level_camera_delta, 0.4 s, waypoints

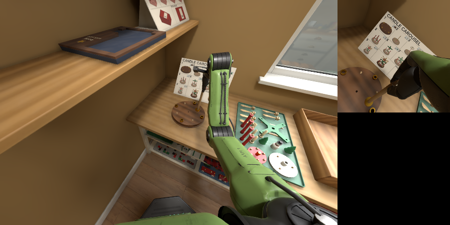R 197 378 531, 0 100 1, 22 -1 98, 1, tips 15 36 125, 16 59 126, 7 45 64, -10 42 57. Base. Camera 642, 0 74 68, 100 0 0

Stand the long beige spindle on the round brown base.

R501499497500500500499t500508498i501491497m500500500r500500500 B535501540
